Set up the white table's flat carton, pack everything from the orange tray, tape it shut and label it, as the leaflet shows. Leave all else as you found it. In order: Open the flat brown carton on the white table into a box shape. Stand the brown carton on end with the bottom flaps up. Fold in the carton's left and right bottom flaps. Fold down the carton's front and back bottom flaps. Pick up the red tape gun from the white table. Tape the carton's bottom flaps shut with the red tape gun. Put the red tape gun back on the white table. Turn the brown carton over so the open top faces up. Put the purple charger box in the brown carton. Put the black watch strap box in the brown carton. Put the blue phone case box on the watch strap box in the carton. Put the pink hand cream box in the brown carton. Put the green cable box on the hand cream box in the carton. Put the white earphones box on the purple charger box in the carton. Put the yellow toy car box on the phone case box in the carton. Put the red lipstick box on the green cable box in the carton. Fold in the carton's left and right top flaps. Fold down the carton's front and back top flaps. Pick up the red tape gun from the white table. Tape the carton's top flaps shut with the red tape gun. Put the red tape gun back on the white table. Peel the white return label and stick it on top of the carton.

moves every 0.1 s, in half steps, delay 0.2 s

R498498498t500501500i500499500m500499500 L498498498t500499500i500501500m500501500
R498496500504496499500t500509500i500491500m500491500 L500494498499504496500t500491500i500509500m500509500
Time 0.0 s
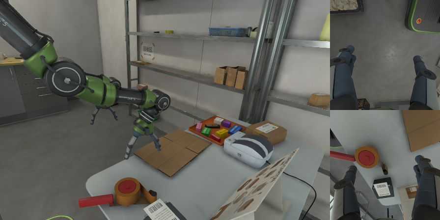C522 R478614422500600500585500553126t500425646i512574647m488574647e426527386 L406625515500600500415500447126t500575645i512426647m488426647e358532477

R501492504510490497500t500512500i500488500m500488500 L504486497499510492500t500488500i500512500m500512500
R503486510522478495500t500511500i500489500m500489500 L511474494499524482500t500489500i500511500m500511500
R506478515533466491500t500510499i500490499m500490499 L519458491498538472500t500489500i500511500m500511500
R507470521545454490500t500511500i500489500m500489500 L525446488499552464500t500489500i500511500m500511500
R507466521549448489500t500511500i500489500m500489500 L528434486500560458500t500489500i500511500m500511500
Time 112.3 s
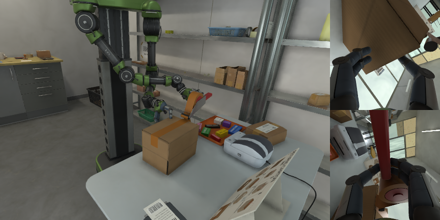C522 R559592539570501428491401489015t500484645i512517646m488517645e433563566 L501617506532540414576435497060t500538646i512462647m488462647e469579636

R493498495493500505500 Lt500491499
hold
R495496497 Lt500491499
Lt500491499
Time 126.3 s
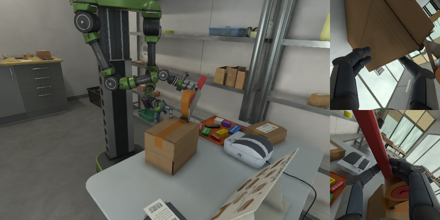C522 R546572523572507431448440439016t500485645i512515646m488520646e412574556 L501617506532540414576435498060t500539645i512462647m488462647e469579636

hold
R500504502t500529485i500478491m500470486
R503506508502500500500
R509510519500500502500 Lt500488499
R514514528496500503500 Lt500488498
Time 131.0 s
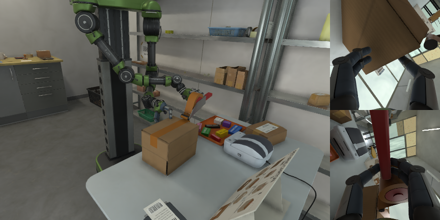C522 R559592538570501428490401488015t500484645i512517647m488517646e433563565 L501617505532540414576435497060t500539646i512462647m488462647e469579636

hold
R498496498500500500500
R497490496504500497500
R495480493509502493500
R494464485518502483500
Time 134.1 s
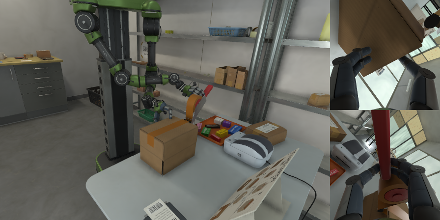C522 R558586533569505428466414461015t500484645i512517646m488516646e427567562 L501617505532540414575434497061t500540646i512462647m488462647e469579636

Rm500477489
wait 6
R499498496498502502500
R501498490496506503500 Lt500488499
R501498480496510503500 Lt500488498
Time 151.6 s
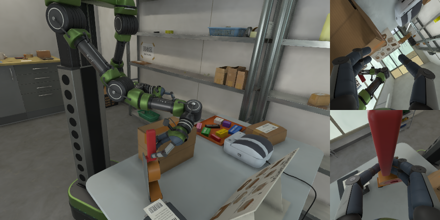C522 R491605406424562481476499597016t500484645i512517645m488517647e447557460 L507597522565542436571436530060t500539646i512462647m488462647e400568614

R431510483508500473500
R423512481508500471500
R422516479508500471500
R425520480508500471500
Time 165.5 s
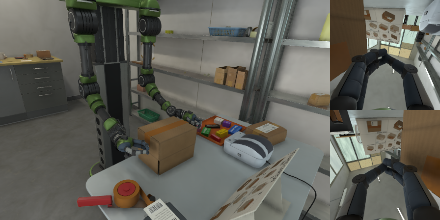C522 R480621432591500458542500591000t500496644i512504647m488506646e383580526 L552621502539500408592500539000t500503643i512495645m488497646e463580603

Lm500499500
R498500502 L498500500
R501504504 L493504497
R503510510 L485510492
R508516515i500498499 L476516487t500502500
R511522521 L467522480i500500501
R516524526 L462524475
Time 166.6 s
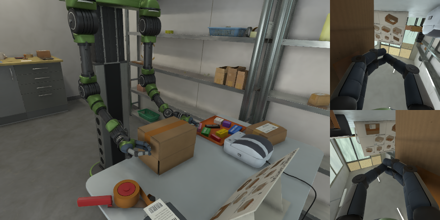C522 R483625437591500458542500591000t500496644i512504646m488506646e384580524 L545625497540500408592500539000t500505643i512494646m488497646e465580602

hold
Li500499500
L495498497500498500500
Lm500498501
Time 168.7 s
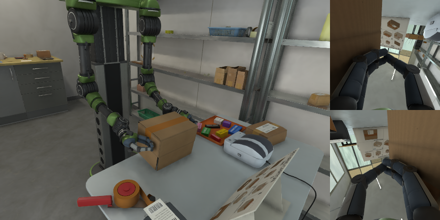C522 R484620439590515460542494591000t500495644i512503646m488503645e379579528 L543620496539516409592505540000t500506643i512497645m488497646e462579607

R503486508524500525500 L494486499524500525500
R501490510526502527500 L494488499526498527500
R501492510529500530500 L494492501531498530500
R502498512533500534500 L492494501533498532500
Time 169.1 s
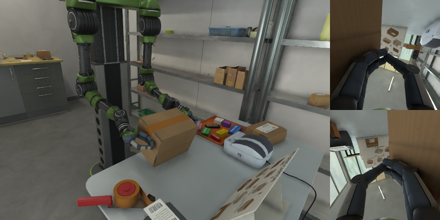C522 R484619439587531462543488590000t500495644i512503646m488503645e378579529 L542619496536531412591512541000t500505643i512497645m488497646e461579608

R500502512535500535500 L492500501535500535500
R500508514538500537500 L490506503538500537500
R498514514538500537500 L490512503538500537500t500499500
R498520514538500539500 L491518505540500537500
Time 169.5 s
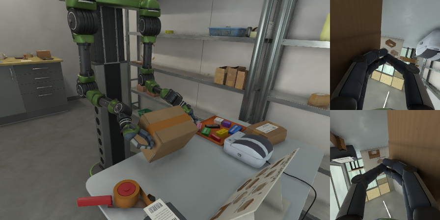C522 R484619440581549469545480587000t500495644i512503646m488503645e380579528 L542619497530550418588519544000t500505643i512497645m488497646e462579607

R496524515538500539500 L491524505540498537500
R496530515536500539500 L491528507540498539500
R496536515536500539500 L489534508540498539500m500499500
R496540515536502539500 L489540508540498537500
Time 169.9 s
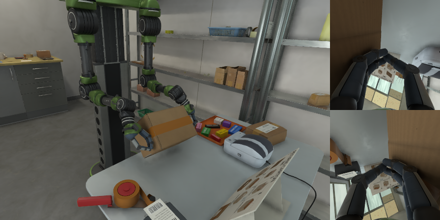C522 R483624442568572484550471582000t500495644i512503646m488503645e388580521 L541624499515572432583528548000t500505644i512497645m488497646e467580598

R494546515538502541500 L489546508540498537500
R494552517538502541500 L489552508540498537500
R494558517536500541500 L487556508540498537500
R492564517536500539500t500501500 L485562510542500537500
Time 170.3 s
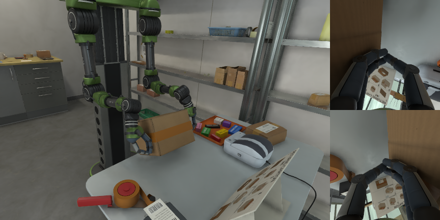C522 R481632444552586500557465575000t500495644i512503646m488503645e397580514 L539632501499586449577534555000t500505644i512497645m488497646e474580589

R492566517534500538500 L485564508539500535500
R492564517531500536500 L487564508537500531500
R496558515524500529500t500501499 L489558506530498524500
R498548512515500520500 L490548503520498515500
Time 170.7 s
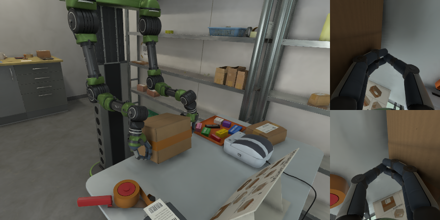C522 R479642446534592518564463568000t500495645i512503646m488502645e406578505 L537642503481592466570537561000t500505644i512497645m488498646e482578579

R499536508508500513500 L492536501
R501526508m500504501 L494526499
R503516506 L496518499
R503510506 L496512499
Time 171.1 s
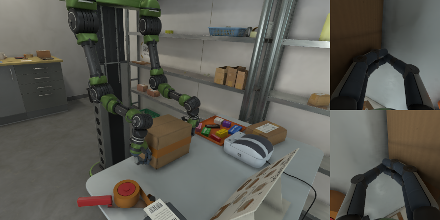C522 R478649448527593526567463564000t500494644i512503646m488502645e410576501 L536648504473593473567538564000t500505644i512497645m488497646e486576575

Ri500499500
hold
hold
hold
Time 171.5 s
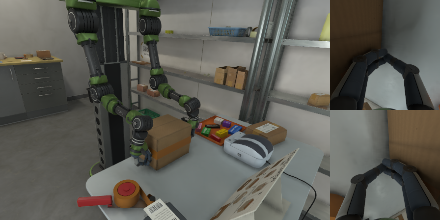C522 R478650448527593526567463564000t500494644i512503646m488502645e411576501 L536650504473593474567538564000t500505644i512497646m488497646e487576574

R498498498 L503502504
R489498491 L510502511
R477496477496498501500 L524500525
R465494465494498499500 L535496535499500494500m500501500
R465490465484500486500 L535490533488500484500
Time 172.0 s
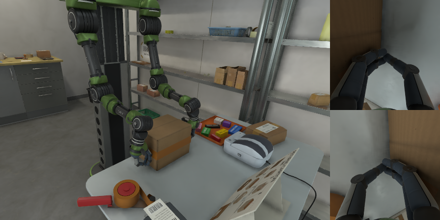C522 R477650447526593526567463565000t500495644i512503646m488505646e411576500 L537650505474593474567537565000t500505643i512495646m488496646e487576574

R474486473470500474500 L526486525474500471500
R486484486458500459500 L514484512460500457500
R497480492449500451500 L507480503450500448500
R504478497444500445500 L501478496446500445500
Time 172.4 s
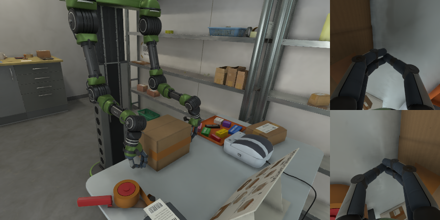C522 R473649441536592514563465569000t500495644i512503646m488506646e403578506 L543649509485592464571535561000t500505643i512495646m488497646e481578582

R506478497442500444500m500499500 L501478492444500443500t500499500
R508480497442498444500 L501480490444500443500
R508482497444498445500 L501482492444500443500
R508482499448498449500 L499484492448500449500
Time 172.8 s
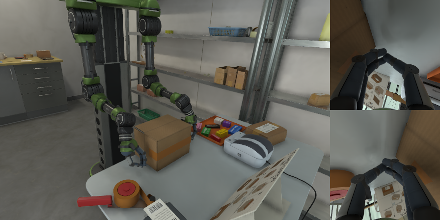C522 R474645440561578488553471580000t500495644i512503646m488506646e389580520 L544646507511579439581529551000t500505644i512495646m488497646e469580597

R506484501453500454500 L499486494453502454500
R507488503460498461500 L497488492460502461500
R507490503467498466500 L497490494467502468500
R505492503474498471500 L497492494472502474500
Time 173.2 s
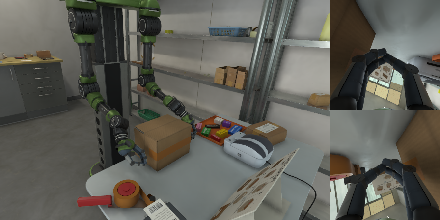C522 R476642438578555470547481586000t500495644i512503646m488506646e382580527 L545643506529555422587519545000t500504644i512495646m488497646e462580605

R504494501476498475500 L497494496477502477500
R502494502479500479500 L497494496477500479500
R502494500479500479500 L499494496479500481500
R502492500481500480500 L499494496479500481500
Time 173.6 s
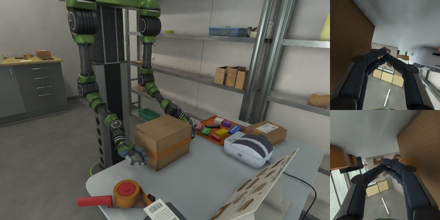C522 R477641438584540465544486589000t500495644i512503646m488506646e381580528 L545642505534541415590513542000t500504644i512495646m488497646e461580606

R504492497479500479500 L501494496479500481500
R504492497479500477500 L501492496479500477500
R506492499476498475500 L501492496476500475500
R506490499477498477500 L501492496476502475500
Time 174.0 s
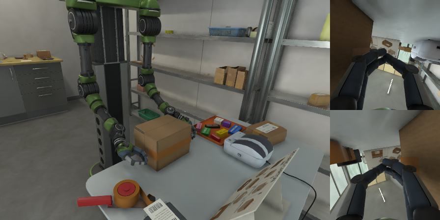C522 R477640438588525460543492590000t500495644i512503646m488506646e382580526 L545641504538526411591508541000t500504644i512495646m488497646e463580604

R504490501479498479500 L497492494479502479500
L497492496484502486500
R503494504491498491500
L498496500
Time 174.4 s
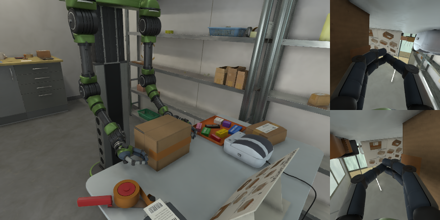C522 R478639437591511459541498591000t500495644i512503646m488506646e385580524 L546639503540511409592502540000t500504644i512495646m488497646e465580601

R500498502498500498500
hold
hold
hold
R502498514502502498500 L489498491498502500500
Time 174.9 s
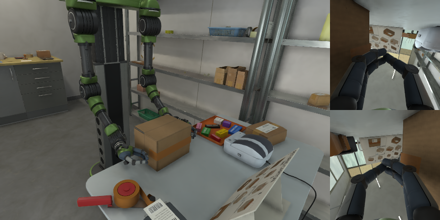C522 R479639438591508459541499591000t500495644i512503646m488506646e386580523 L545639503540509409592501540000t500504644i512495646m488497646e466580600

R508498525504504497500 L477496483496504503500
R515500534 L468496474
R521500533502504500500 L468498474
R517500524 L477498481
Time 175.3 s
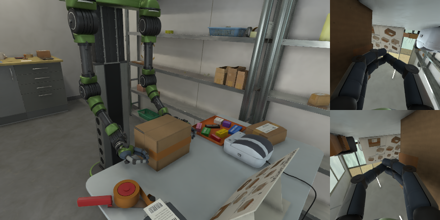C522 R480639440590508458543497590000t500495644i512503646m488506646e385580524 L543639501538508408592503539000t500504644i512495646m488497646e466580600

hold
Rt500502500 Lt500499500
L495498497
hold
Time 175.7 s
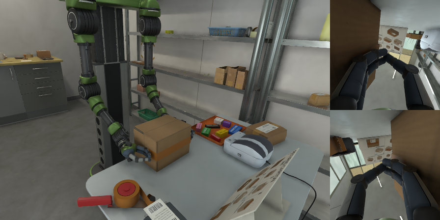C522 R481639443590508457543496590000t500494644i512503646m488503646e385580523 L541639498538508408593503538000t500505644i512497646m488497646e466580600

Lm500501500
hold
hold
hold
hold
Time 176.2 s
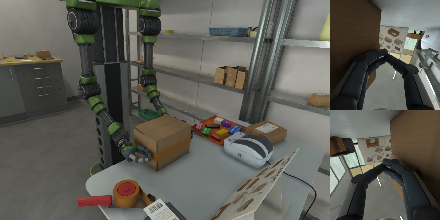C522 R481639443590508458543496590000t500494645i512503646m488503646e385580523 L540639498537508407593503537000t500505644i512497646m488497646e466580600

R505498503 L497498496
R505492503 L495492497
R503484504 L497484496500498502500m500502499
R503478504505502505500m500503500 L497476496507498507500
R503474504512502512500 L498472498512496512500t500499499i500497500
R503474506517502518500 L496472499519496518500
R503476506521502521500 L494476499521498521500
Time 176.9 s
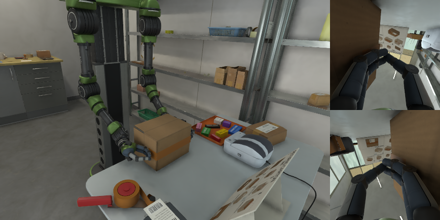C522 R482637443590510458543495590000t500494645i512503646m488503646e382580525 L540637498537511408593503537000t500505644i512498646m488497646e465580603

R503480508521502523500 L494480499523498523500t500499500
R503484508523500523500 L493482497521498523500
R503486508523500523500 L496484499523498523500
R503488506524500525500 L493486497524498525500
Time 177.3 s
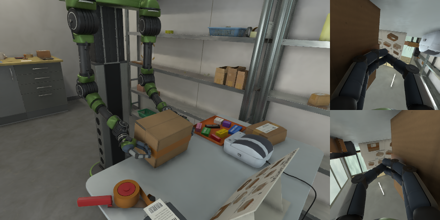C522 R481634443588524459544490589000t500495645i512503646m488503646e378579528 L540634499536525410592509539000t500505644i512497645m488497646e462579607

R503490506526500527500 L494488499526498527500
R503492508529500530500 L492490499528498528500
R503494508533500532500 L492494501533498532500
R503498510535500533500 L492498501535498533500
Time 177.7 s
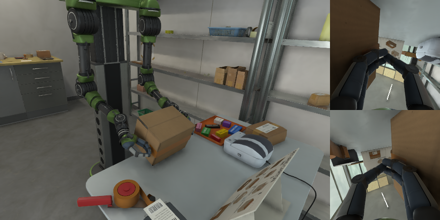C522 R481633443585538463545485588000t500495645i512503646m488503646e378579529 L540633499533539414590514541000t500505644i512497645m488497646e461579608

R501504510535500535500 L492502501538498537500
R501508508536498537500 L492506501538498537500
R501510508536498539500 L492510501538498537500
R499514508538498539500 L492512501538498537500
